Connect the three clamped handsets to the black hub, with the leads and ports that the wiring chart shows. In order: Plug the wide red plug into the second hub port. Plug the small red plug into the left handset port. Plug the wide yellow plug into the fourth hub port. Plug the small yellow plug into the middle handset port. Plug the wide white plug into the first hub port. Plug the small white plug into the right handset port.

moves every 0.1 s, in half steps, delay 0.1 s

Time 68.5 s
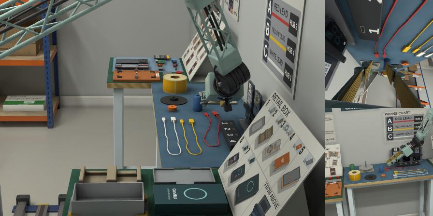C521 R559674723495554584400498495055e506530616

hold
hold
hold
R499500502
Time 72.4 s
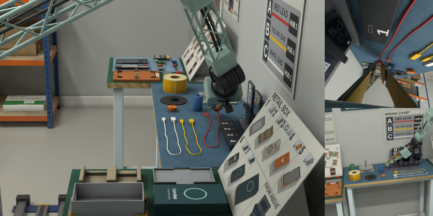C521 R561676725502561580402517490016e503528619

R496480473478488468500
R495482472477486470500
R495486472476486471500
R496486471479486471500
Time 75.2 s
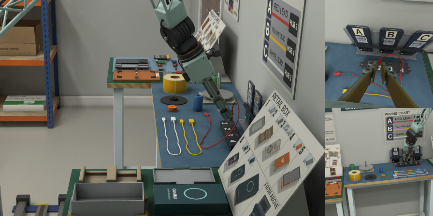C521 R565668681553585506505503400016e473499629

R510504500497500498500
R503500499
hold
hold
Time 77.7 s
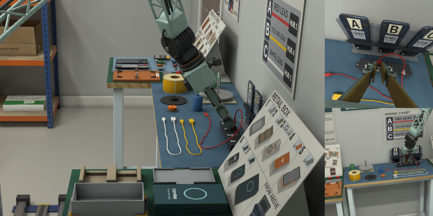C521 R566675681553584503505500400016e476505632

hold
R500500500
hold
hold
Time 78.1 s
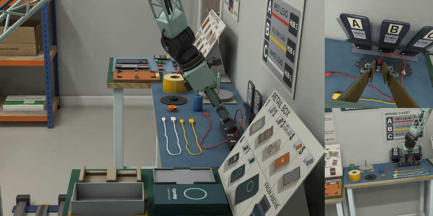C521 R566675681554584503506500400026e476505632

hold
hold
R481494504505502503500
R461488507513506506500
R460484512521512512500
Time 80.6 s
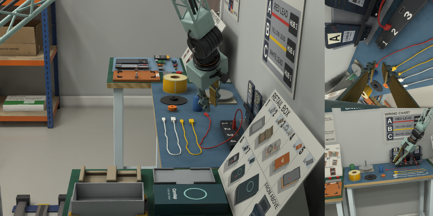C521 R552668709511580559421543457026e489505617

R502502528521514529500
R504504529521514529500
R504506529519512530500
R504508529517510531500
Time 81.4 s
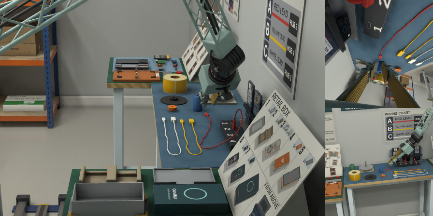C521 R553671721491565576402509481026e502524617

R502510508510506517500
R501504506
R502504501503500502500
hold
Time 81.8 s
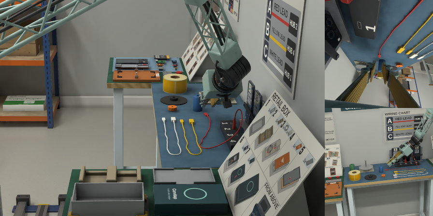C521 R553673723487560579401500484026e505528617

hold
R498512513
R497526525
R498538528501502498500
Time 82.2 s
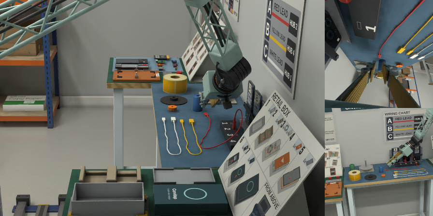C521 R553675724487559579401500484026e505531619

R498538521
R498532511
R499522504500502500500
R500508500
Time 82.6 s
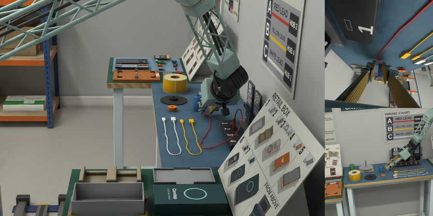C521 R552683728487559580401500485026e506537621

hold
hold
R500500500500500500474
hold
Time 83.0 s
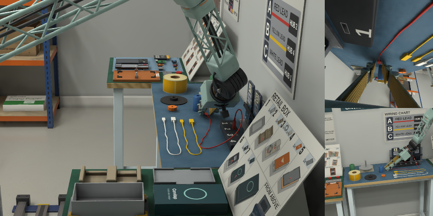C521 R552683728488559580401500485026e506537622

hold
hold
hold
hold
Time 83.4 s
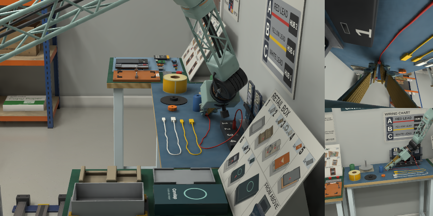C521 R552683728488559580401500485011e506537622

hold
hold
R502476497496492495500
R502454494491486489500
R502446489485480483500
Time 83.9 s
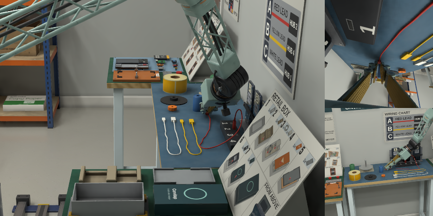C521 R553678727486561578402504480011e505533621

R504456491482474480500
R508462488480472479500
R509462487479474478500
R507462486478476475500
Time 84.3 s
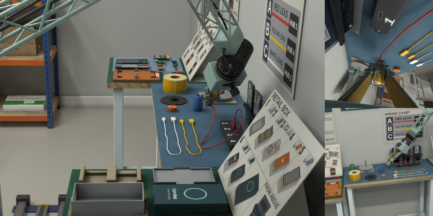C521 R554670725483573566409515461011e500524620

R509464487478478475500
R507464486476478474500
R510464485476478474500
R511464483476480471500
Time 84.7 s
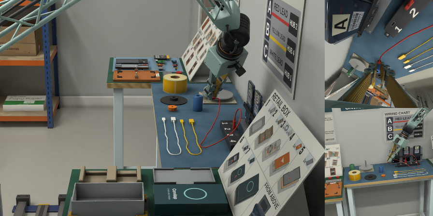C521 R556662721488584552421524443011e494516622

R511466483476480471500
R509466484476480471500
R512466482476480471500
R512466482476480471500
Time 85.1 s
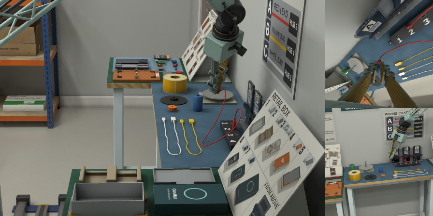C521 R558654717499593538437529428011e486507624

R514466483476482471500
R515466481476482471500
R517466482477482470500
R518466481477482470500
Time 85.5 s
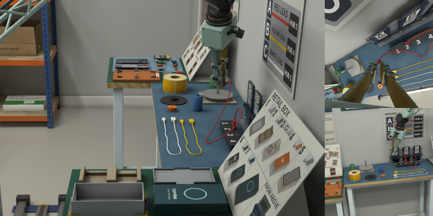C521 R562647713514596525454528416011e478501625

R518468481477482470500
R520468482477480470500
R522466481479480471500
R524470480479480471500
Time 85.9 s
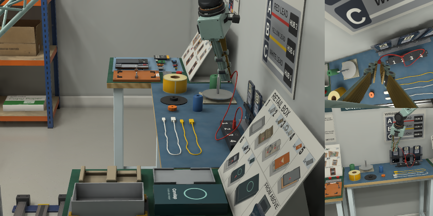C521 R566640709530594514473523406011e472495627

R528472480480480469500
R532474481480480469500
R537480482480478472500
R539488485480478472500
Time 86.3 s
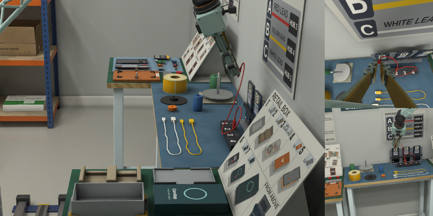C521 R573635705547588508493513401011e468492627

R540494488484480474500
R537502496489486480500
R530508499492492487500
R516506501
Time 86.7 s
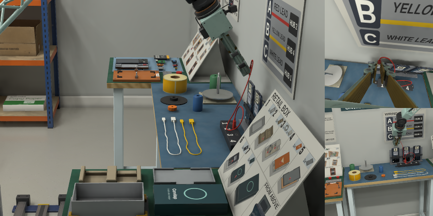C521 R581635703557582506506504400011e469494628

hold
hold
R500500500
hold
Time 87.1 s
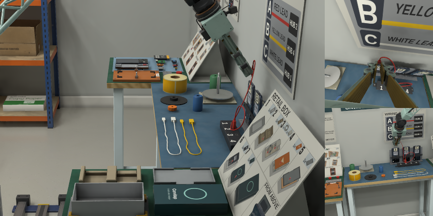C521 R582635703558581506506503400011e468495629

R500502500
R500512500498500499500
R501522498496500499500
R503522499496500499500
R500516500
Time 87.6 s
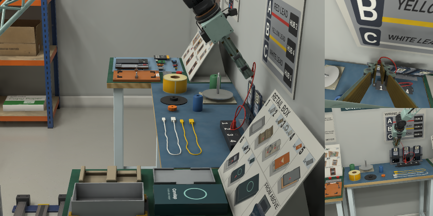C521 R582638703558581505506502400011e469497631

R498512499
R500514500
R500514500
R500518500
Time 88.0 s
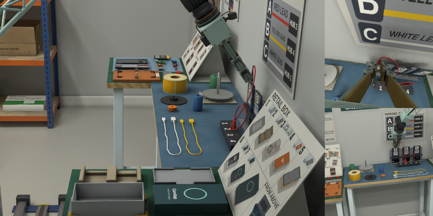C521 R582640703559581504506501400011e470498631

R500522500
R500524500
hold
hold
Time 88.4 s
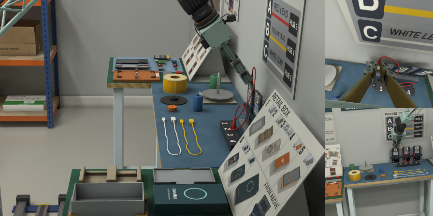C521 R582642703560580505506501400011e470499632

R501506498
R501498498
hold
R500498500
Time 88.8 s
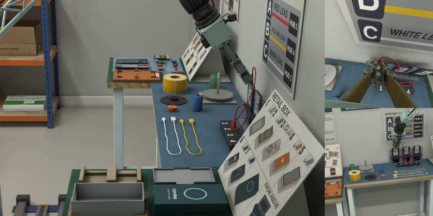C521 R582641703558581504506501400011e470499631

hold
hold
R500498500502500501515
R498500499501500498500
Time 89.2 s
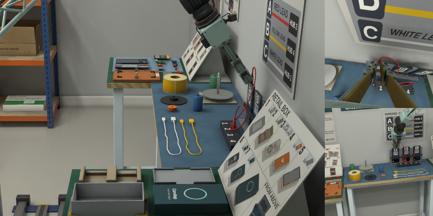C521 R582641703558582504505501400011e470499632

hold
hold
hold
hold
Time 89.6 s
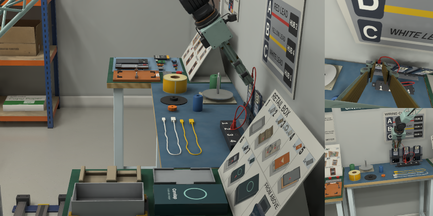C521 R582641703559581504506501400027e470499632

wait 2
R477498499501504506500
R455498496505510513500
R448498494511516520500
R458508493512522525500
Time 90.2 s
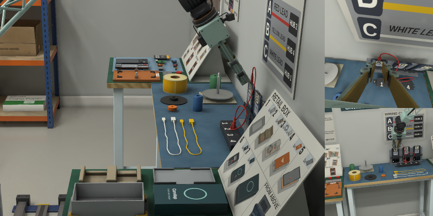C521 R575641702554584504500504400027e468495630

R463512494514524529500
R462512496515522532500
R465512495516520530500
R468516497517520531500
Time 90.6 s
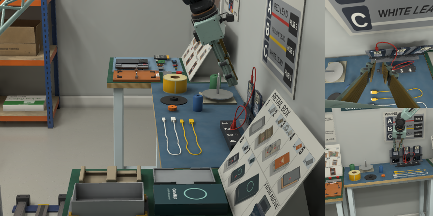C521 R567643701538592505482513403027e470495627

R468516497519520532500
R469516496519518532500
R469518496519518532500
R472518495520518531500
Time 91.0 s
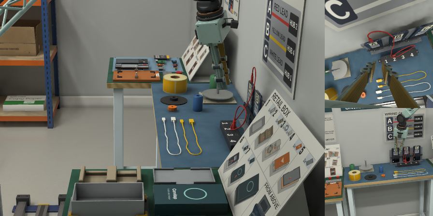C521 R560646701520597513464520409027e475495623

R473520496522518532500
R473518496522518532500
R475520497522518532500
R475522497523518530500
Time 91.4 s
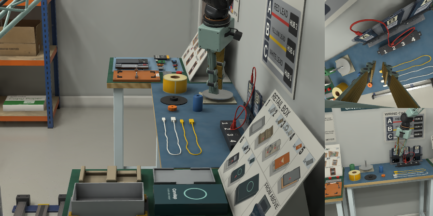C521 R554650700502597525447523418027e482497618

R475522497523518530500
R478522497522520527500
R478522497522520527500
R477520499522520527500
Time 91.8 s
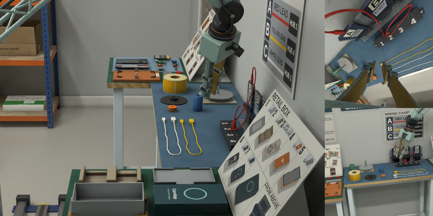C521 R549655700489591540431522431027e488500613

R479522498522522527500
R478524500524522526500
R479526498524524526500
R481526499522524525500
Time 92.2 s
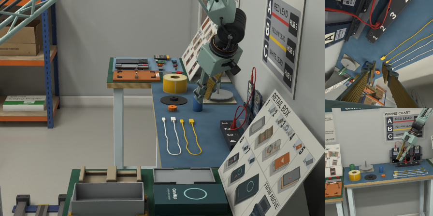C521 R544660699481581556417518447027e495504608

R481524499521526522500
R482526502521526522500
R482530502520528521500
R485532504519530518500
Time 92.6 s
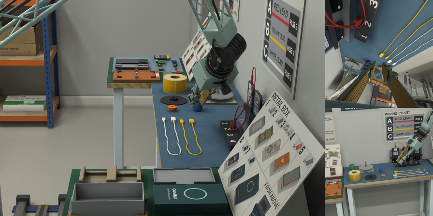C521 R540665700482569570406509467027e500509606

R484530506519530515500
R488532507515530513500
R493526507510524510500
R497518505505516506500
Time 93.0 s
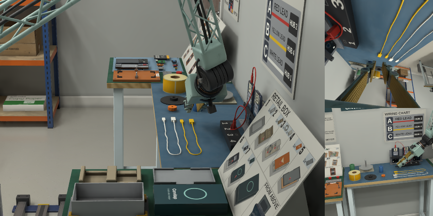C521 R537672701492559581401502489027e502515608

R501510503503508502500
hold
R500500500
hold
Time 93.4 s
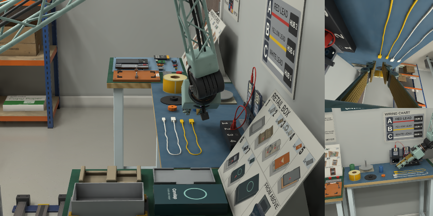C521 R537673702495557582400500494027e503516609

R499502502
R499512512
R499524523
R499536526
R498540521
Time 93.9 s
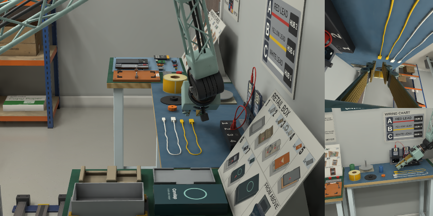C521 R537677705495557582400500494027e503521612

R498534513
R498522506
R500510500500502500500
hold
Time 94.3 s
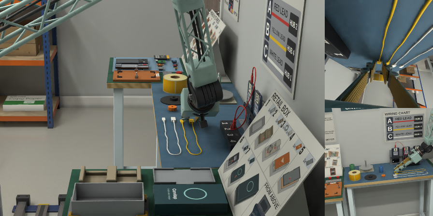C521 R537683708495557582400500494027e505525615

hold
R500500500500500500474
hold
hold
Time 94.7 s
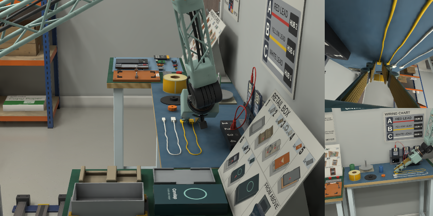C521 R537683707495557582400500494024e505525615

hold
hold
hold
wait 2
R503480492496496492500
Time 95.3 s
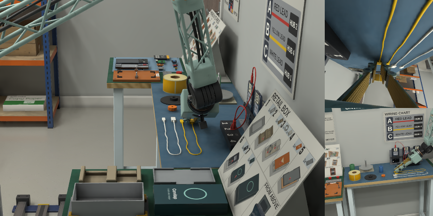C521 R537683707495557582400500494016e505525615

R506460485491492484500
R506456477486488478500
R508470474482484473500
R509478470480484472500
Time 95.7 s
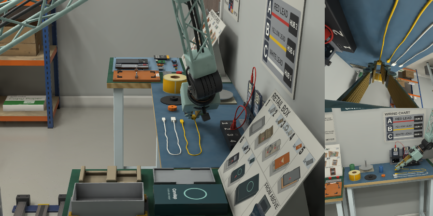C521 R538676704498562578402513487016e500514612

R511480469478484473500
R511482469478484473500
R513484467478482473500
R512486465478482473500
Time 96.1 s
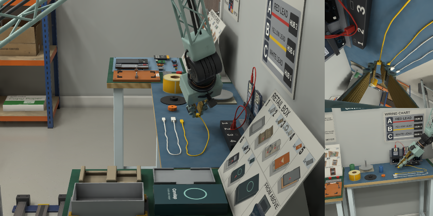C521 R541672697503572569409530472016e494504609

R512490465476484474500
R514490466476484474500
R514490466475482473500
R514492466475482473500
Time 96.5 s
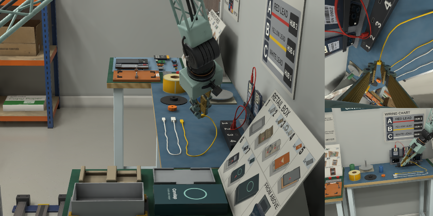C521 R544669689509581558421542455016e488496608

R514492466475482476500
R515494464475482476500
R515494464475482476500
R515496464475482476500
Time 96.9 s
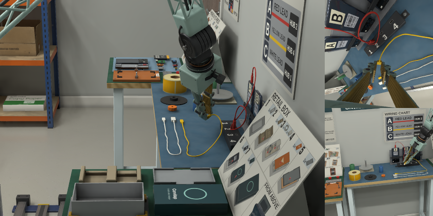C521 R547667681517587546437546437016e484491608

R515496464473482476500
R515496464473482476500
R517500465473482476500
R518502466474482478500
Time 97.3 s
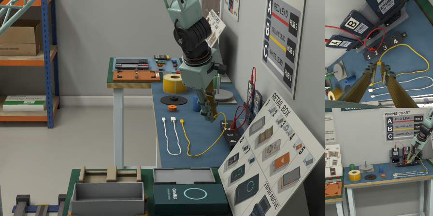C521 R551666674526590534456542421016e479488609

R517500465474482478500
R518500466474480478500
R518502464471480478500
R516506462470482480500
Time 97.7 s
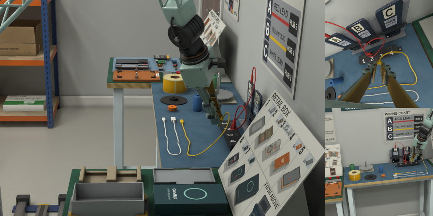C521 R555666666537590523476533409016e477488611

R526498472473482479500
R519510465472482481500
R528506470470480480500
R527504478473482479500
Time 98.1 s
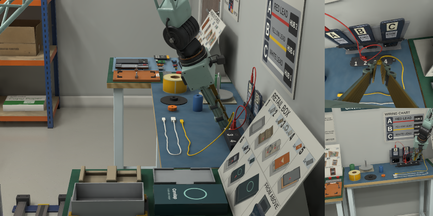C521 R560666659547588512494516402016e477489614

R527508482475486480500
R528508488481490485500
R526508494490494490500
R517506497495498497500
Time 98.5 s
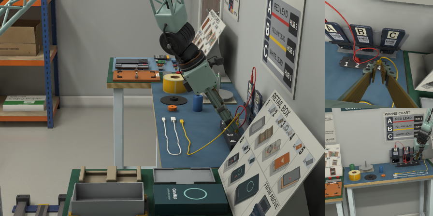C521 R566668655555583503505501400016e478493617

hold
hold
hold
R500512500498500499500
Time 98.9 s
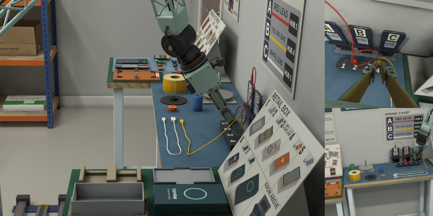C521 R567668655556583503506499400016e478494618

R500520500
R500520500
R498514499
R500514500
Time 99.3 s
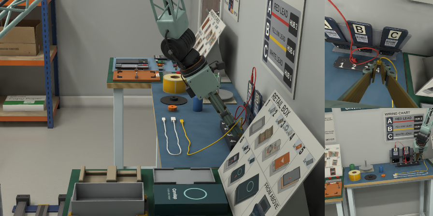C521 R567672655557582502506498400016e480497619

R500514500
R500514500
R498518499
R498522499
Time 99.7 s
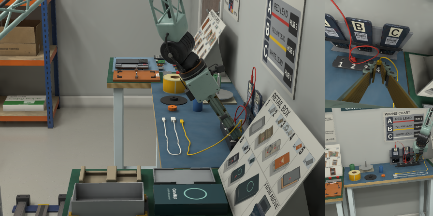C521 R567674655557582502506499400016e481498620

R498522499
R500520500
hold
R498506499
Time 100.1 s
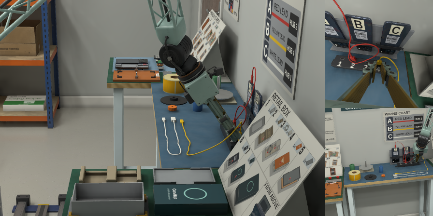C521 R567675655558581502505499400016e481499621

R498500499
R498498499
hold
hold
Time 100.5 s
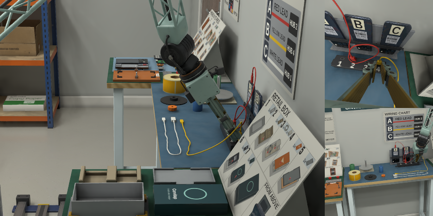C521 R567675655557582502505498400016e481499620

R498498499500500500510
R500500500
hold
hold
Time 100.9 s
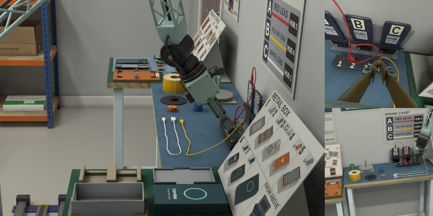C521 R567675655557582502506499400026e481499621

hold
hold
hold
R476494503505504506500
R456488508512508511500
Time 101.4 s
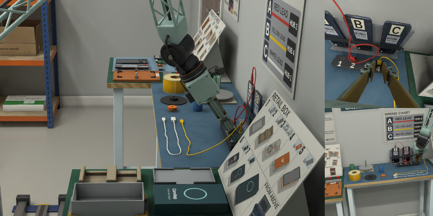C521 R566675655555583503504500400026e480498620

R452484513517514514500
R462492517521518519500
R468494519524520521500
R469492520526520522500
